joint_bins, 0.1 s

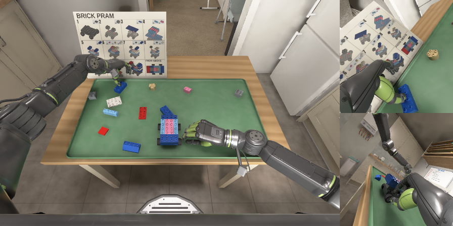R joints 11 50 -45 109 134 -31 -97, 353 -62 51, 18 67 -72, 19 69 70, 4, tips 15 33 125, 16 60 125, 6 44 74, -10 40 66, -21 39 60. L joints 60 31 -62 52 75 -38 -17, 689 227 45, 15 -7 -99, -88 44 -17, 66, tips 15 -7 124, 23 -88 125, 7 -88 125, -10 -40 66, -22 -39 60. Torso joints 456. Base. Head 0 55. Camera 95 -1 594, 57 0 -82, 0 -100 0

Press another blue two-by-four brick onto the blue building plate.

128 128 128 128 128 128 128 9 128 128 128 128 128 128 128 128 128 128 128 128 128 128 128 127 131 128 132 127 128 130 184 128 129 128 128 128 128 128 128 128 128 128 128 128 128 128 128 128 128 128 128 128
